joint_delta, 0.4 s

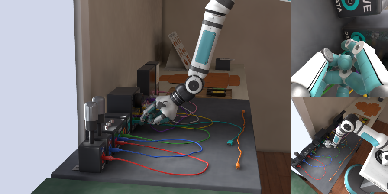R joints -4 67 98 6 -33 70, 730 36 32, 75 0 -66, 20 -95 23, 22, tips 0 18 120, 15 -2 149, 10 14 149, 17 -13 99, 23 8 77. Torso joints 812. Base. Camera 407 1730 519, 18 -96 -21, -98 -19 0

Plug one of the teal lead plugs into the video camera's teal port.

R501500496499499500510t500510481i509493500m506508499r495496495l497499517
